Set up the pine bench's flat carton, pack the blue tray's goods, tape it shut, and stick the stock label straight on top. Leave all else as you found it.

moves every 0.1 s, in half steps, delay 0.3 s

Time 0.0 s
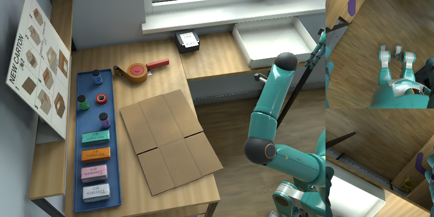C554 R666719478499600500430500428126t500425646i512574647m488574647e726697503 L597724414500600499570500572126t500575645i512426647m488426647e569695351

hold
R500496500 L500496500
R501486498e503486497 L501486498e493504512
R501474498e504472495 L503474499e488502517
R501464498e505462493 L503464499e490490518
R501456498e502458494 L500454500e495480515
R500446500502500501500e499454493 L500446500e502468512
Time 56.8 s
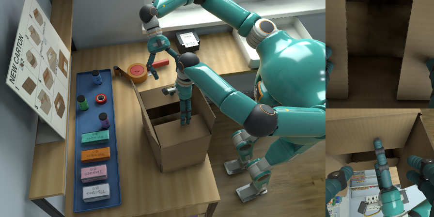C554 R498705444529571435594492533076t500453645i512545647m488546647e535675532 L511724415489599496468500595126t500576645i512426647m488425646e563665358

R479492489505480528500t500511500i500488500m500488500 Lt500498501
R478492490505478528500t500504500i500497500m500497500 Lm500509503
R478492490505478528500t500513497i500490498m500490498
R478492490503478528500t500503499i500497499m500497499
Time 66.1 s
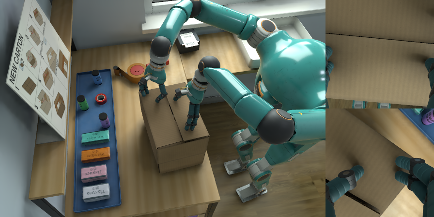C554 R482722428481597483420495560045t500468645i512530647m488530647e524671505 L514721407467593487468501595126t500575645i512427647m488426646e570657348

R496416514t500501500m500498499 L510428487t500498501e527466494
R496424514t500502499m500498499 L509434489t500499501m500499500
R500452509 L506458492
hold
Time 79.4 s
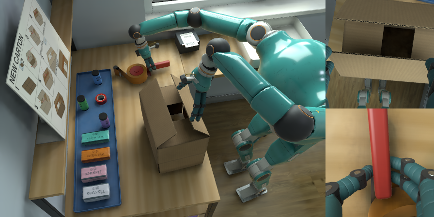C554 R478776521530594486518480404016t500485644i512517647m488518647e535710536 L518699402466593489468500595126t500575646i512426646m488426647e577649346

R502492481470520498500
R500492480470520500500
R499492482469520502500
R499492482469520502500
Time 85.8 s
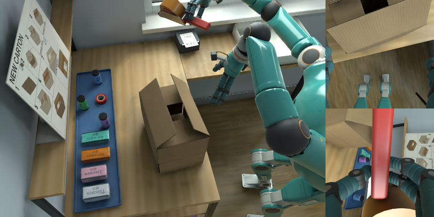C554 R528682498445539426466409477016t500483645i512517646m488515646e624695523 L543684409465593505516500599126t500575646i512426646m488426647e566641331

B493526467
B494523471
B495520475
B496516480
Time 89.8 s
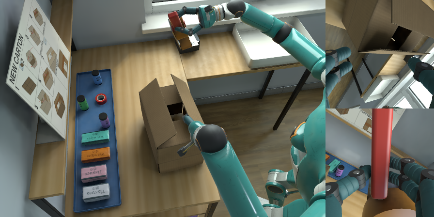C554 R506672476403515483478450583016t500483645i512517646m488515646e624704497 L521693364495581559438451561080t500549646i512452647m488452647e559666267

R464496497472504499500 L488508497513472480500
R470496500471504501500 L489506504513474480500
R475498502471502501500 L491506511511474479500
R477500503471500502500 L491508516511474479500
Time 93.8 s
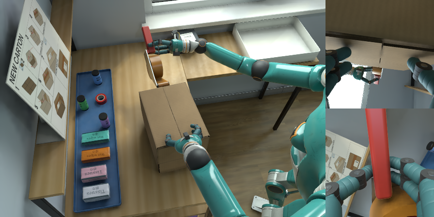C554 R480721496401493492491593534016t500484644i512517647m488518646e606737472 L512722384485562577404509474079t500548646i512453647m488452647e552673272

R489560515469502491500
R494536508480502496500 Lt500505499
R497512503
hold
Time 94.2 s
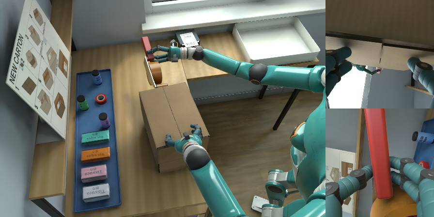C554 R478736499400497494496599512016t500485644i512517647m488518646e603737468 L512722384485562577404510474079t500549645i512453647m488452647e552673272

Lt500504500i500497500
hold
R499498502496500498500i500477490m500476489
R500504500494500498500 Lt500503501i500496501
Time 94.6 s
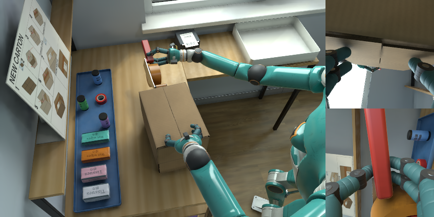C554 R478738500400497495496599510016t500485644i512517647m488518646e602737467 L512722384485562577404509474080t500550645i512453647m488452647e552673272

R501512494491500496500
R501514487491500496500
R503506484 L501516498i500496500
R503502484
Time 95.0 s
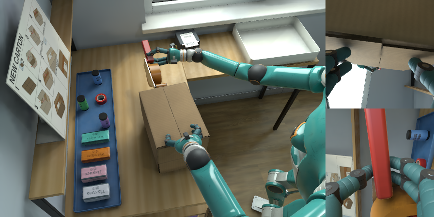C554 R478739499400498495498600507016t500485644i512517647m488518646e603738467 L512722384485562577404509474080t500549646i512453647m488452647e552673272

R503500484
R502500486498498499500e512506507
R501498492e508500508
hold
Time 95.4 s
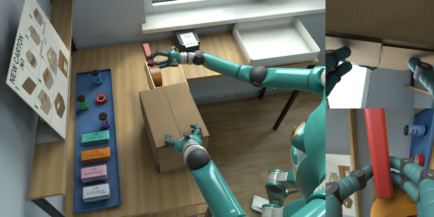C554 R479740496400499495499600506016t500485644i512517647m488518646e605741467 L512722384485562577404509473080t500549646i512452647m488452647e553673272

Li500495500
hold
hold
R499500493 Lt500503499
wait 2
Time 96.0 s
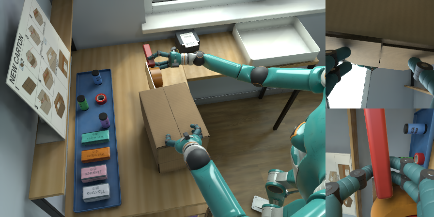C554 R479740495400499495499600506016t500485644i512517647m488518646e606742468 L512722384485562577404509473080t500549646i512452647m488452647e553673272

R499498493 Lt500504500
Rt500522490i500477489
hold
R497492497500498500500
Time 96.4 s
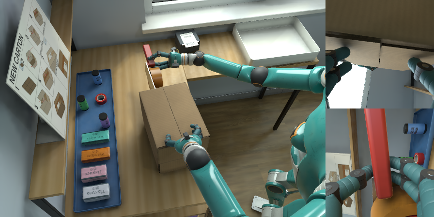C554 R479740495400499495499600506016t500485644i512517647m488518646e606742468 L512722384485562577404509474080t500549645i512451646m488452647e553673272

R496480500504498502500 Li500497500
R497472503
R497476501496500498500
R499484497492500499500
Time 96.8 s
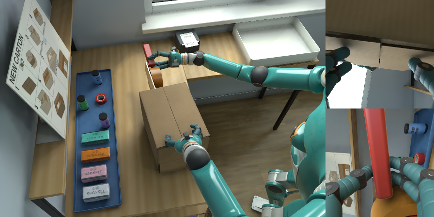C554 R479738495400498495498600508016t500485644i512517647m488518646e606741469 L512722384485562577404509474081t500549645i512451646m488452647e553673272

R501492492
R502496490
R500498489
R498492495500498500500
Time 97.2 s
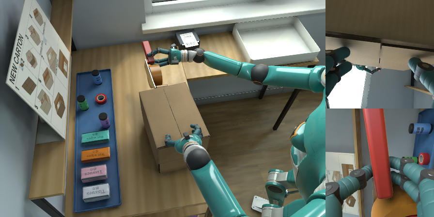C554 R479735495400499495498600506016t500485644i512517647m488518646e607740470 L512722384485562577404509474081t500549645i512451646m488452647e552673272

R495478502504498500500 Li500498501
R494472504
R497476503496500500500 Lt500502501
R501484498492500499500
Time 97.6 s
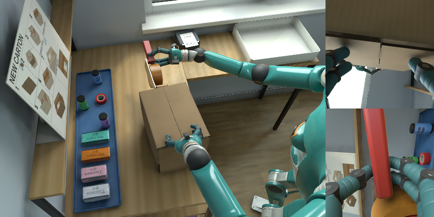C554 R480733495400498495498600507016t500485644i512517647m488518646e607740471 L512722384485562577404509474081t500550645i512451646m488452647e553673272

R501490492
R501498492
Lt500502500
R499484502506500501500 Lt500501500i500499500
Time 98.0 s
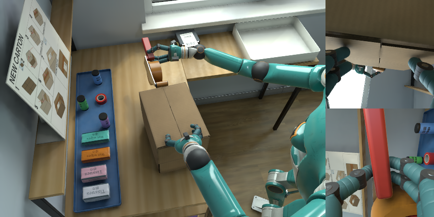C554 R479728495400499495498600506016t500485644i512517647m488518646e607738472 L512722384485562577404509474081t500550646i512451647m488452647e552673272

R496456509519500506500 Lt500496500i500503500m500503500
R496434509531500509500 Lt500492500i500506500m500506500
R497428501533500510500 Lt500490500i500508500m500507500
R501428494533500510500 Lt500492500i500508500m500504500
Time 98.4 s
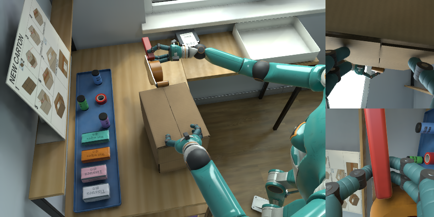C554 R479724495400497494496599513016t500484644i512517647m488518646e607737474 L512722384484562577404509473081t500549646i512451647m488453647e553673272

R503428488533500510500 Lt500496500i500506500m500500499
R504436482533500510500e505478519 Lt500500499i500505501m500498500
R505442474531500509500e507482518 Lt500501500i500504501m500497500
R507448468531500509500 Lt500502500i500503500m500497500
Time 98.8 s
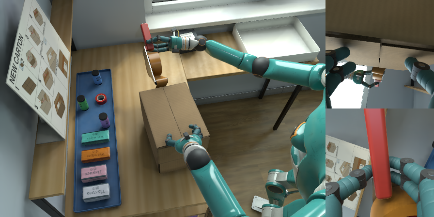C554 R479710494401492493490593535016t500484644i512517647m488518646e606733475 L512722384485562577404509473073t500544646i512451646m488458647e553673272

R509448465533500510500 Lt500502500i500502500m500497500
R509450465533500510500
R509448465533500510500 Lt500503500m500498500
R509450465533500510500 Li500501500
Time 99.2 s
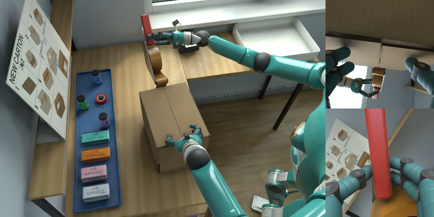C554 R481696487401486490483578560016t500484644i512517647m488518646e608729479 L512722384485562577404510474075t500545645i512452646m488455647e552673272

R509450465534500508500
R509456458534500508500
R513464451533498510500
R514474443533498510500 Lm500499500
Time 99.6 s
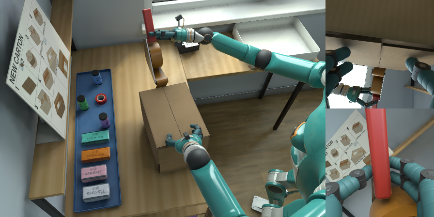C554 R483685480402483486478558578016t500484645i512517647m488517646e608726481 L512722384485562577404509474076t500545645i512452646m488454647e552673272

R516476439535500511500
R516478437535500511500
R516476439533500510500 Lt500503500
R516476439533500510500
